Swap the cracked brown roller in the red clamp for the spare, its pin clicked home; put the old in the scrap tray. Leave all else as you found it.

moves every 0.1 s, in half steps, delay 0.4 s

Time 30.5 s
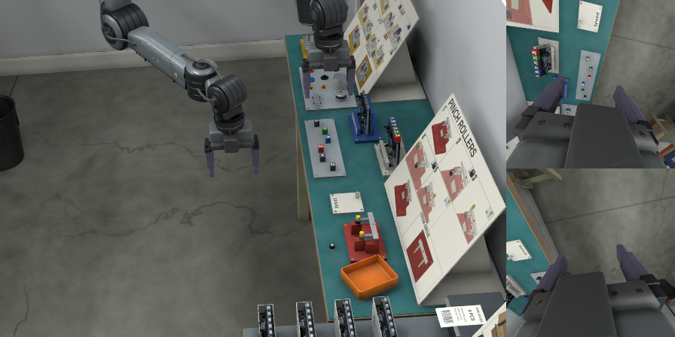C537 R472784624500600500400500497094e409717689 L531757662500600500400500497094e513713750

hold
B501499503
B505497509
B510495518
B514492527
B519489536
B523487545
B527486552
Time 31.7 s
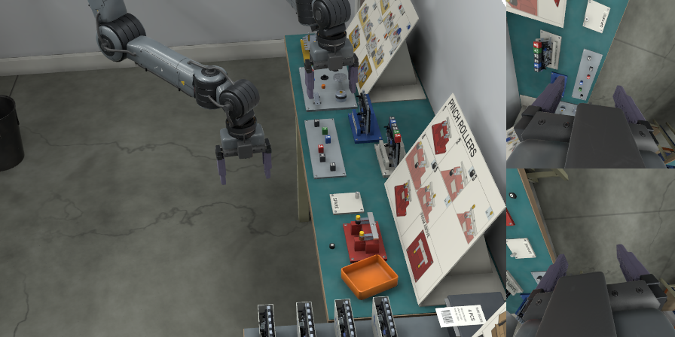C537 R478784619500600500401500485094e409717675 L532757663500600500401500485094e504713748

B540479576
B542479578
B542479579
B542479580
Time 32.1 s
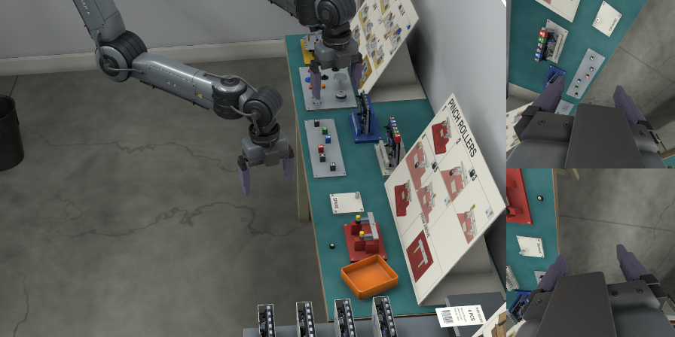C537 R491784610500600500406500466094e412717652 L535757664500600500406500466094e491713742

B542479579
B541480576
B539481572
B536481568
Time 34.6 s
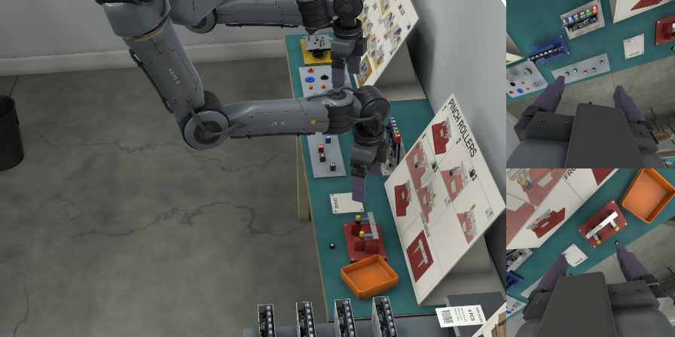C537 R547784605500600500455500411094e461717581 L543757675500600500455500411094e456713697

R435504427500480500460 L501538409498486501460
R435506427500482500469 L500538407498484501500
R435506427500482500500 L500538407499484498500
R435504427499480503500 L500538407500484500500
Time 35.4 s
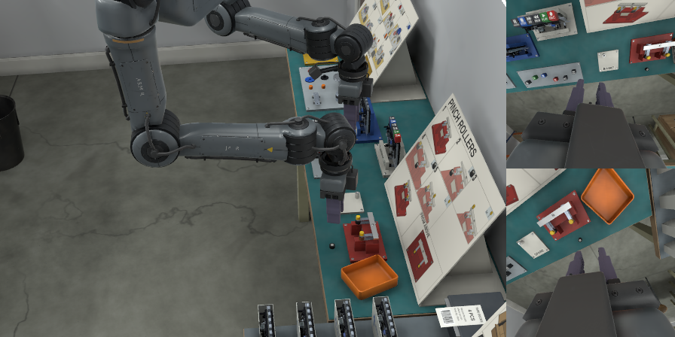C537 R528785582501600500473500404030e436721574 L543769646500600501470500405026e473718701

R438504428500482500500 L501536409497486499500
R444504439498484501500 L501538409500484500500
R459504453498488501500 L500538407500484500500
R475502470500492500500 L501538409497486499500
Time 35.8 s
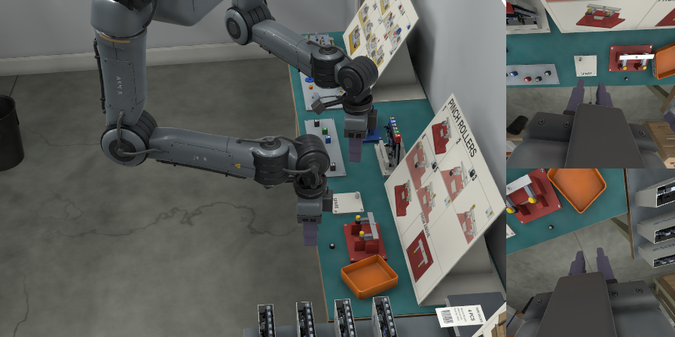C537 R511787563500600500490500400025e423721575 L543779623499600501483501401025e486721692

R490500489 L500538413497486499500
R497500499 L500538430500488500500
L501538460
L499530485498498501500
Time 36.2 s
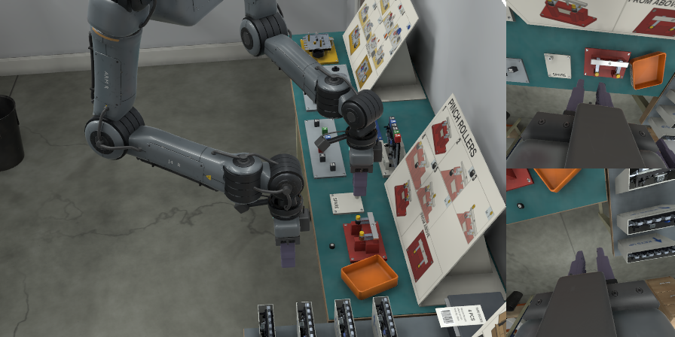C537 R499787550500600500502500400025e417719580 L544787602500600501495501400025e494721677

L499514498
hold
hold
hold
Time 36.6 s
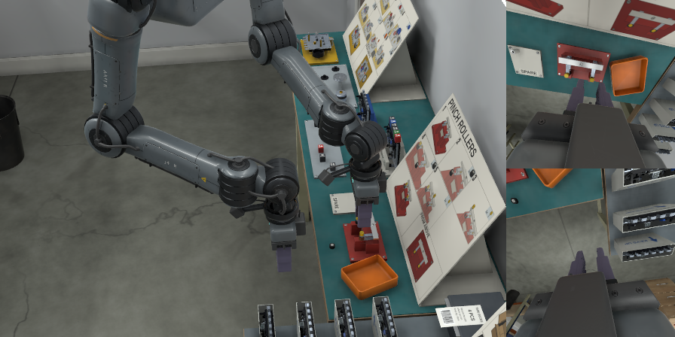C537 R498787548500600500504500400025e417719581 L544795588500600501503501400025e498718662

hold
hold
Le511502509
L500506500
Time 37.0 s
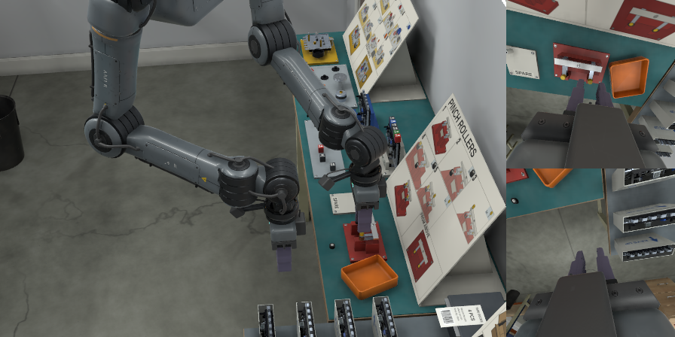C537 R498787548500600500504500400025e417719581 L544798587500600500503500400025e498718661

L501520502501500497500
L496530499
L497528499
L500520500
L501510502
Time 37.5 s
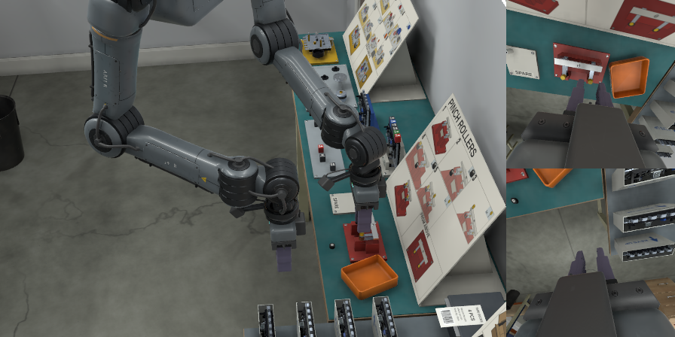C537 R498787548500600500504500400025e417719580 L544798587500600500504500400025e499718662

L500502500
hold
L500500500500500500474
L500500500
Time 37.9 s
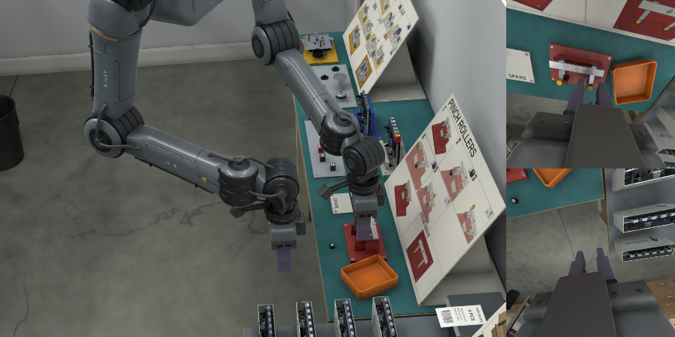C537 R498787548500600500504500400025e417719580 L543804587501600500504500400025e500718660

hold
hold
hold
hold
hold
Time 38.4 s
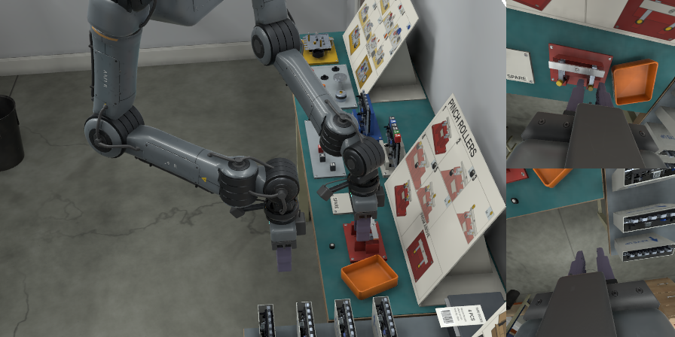C537 R498787548500600500504500400025e417719580 L543804587501600500504500400025e500718660

hold
L500490500
R503500501 L500478500
R515504514 L500472500
R532506525 L501470502
R549510540 L497468518
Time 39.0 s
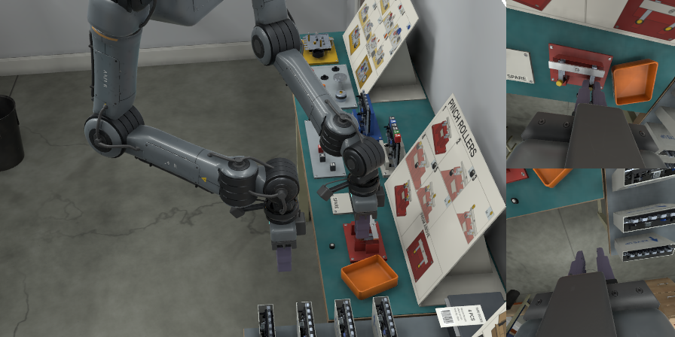C537 R498787548500600500504500400025e417719580 L543804587500600500504500400008e500718660

R565514554 L494466538
R572516562 L489480569
R572516564 L484496592
R572514564500500500500 L481504601
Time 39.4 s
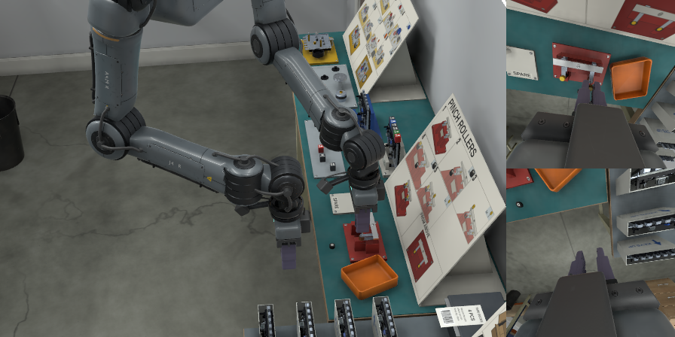C537 R502788551500600500504500400025e418720578 L543799587501600500504500400008e499718662

R572514564 L483504601
R573514562 L485502600
R573514562 L483502601
R571516561 L482504599
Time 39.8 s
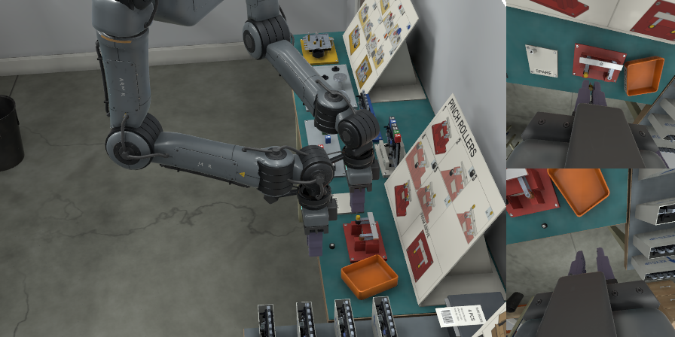C537 R517792564500600500504500400025e429721572 L541794601501600500504500400008e493721676

R568516557 L484504592
R547522539 L487502574
R523526518 L491502549
R506518504 L493502523
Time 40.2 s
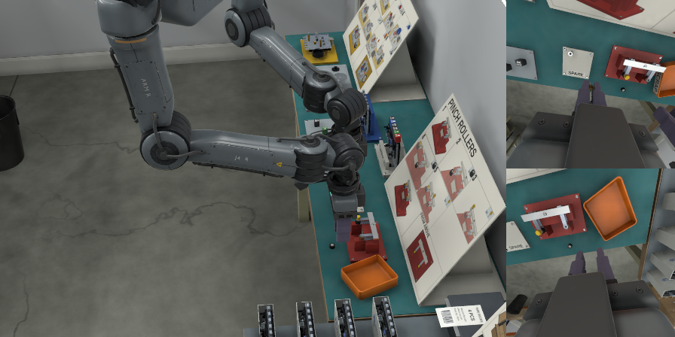C537 R531795576500600500503500400025e446721571 L538795621501600500504500400008e482720693

L497500505
hold
hold
R498516501
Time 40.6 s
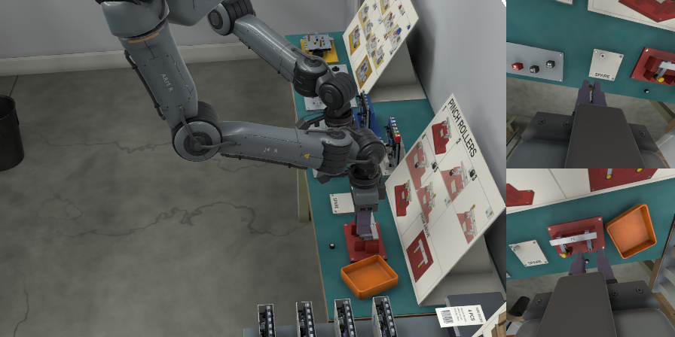C537 R543800587499600500504500400025e459718573 L534795640501600500504500400008e472717701

R498530501500502500500 L500500500
R498530501
R497524499
R499514498
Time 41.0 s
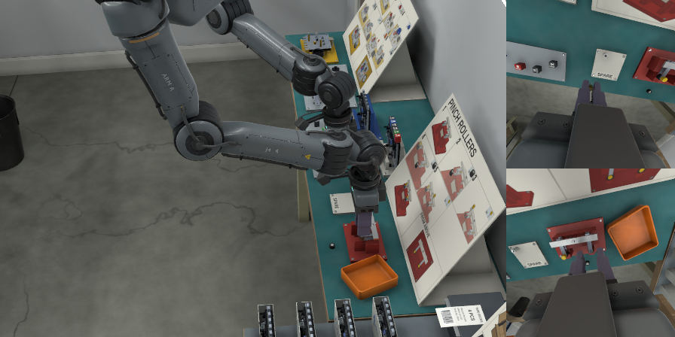C537 R544801587500600500504500400025e459718573 L534795641501600500504500400008e471717702

hold
hold
R500500500500500500475
hold
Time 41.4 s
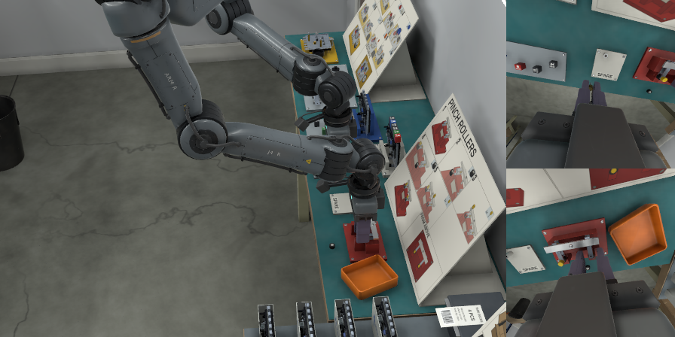C537 R543806587500600500503500400025e461717573 L534795641501600500504500400008e471717702

hold
hold
hold
hold
hold
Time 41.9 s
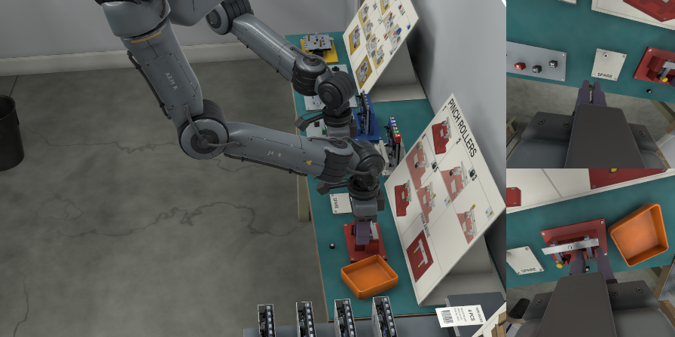C537 R543807587500600500503500400025e461717573 L534795641501600500504500400008e471717702

hold
R494500500
R487500500
R481500500
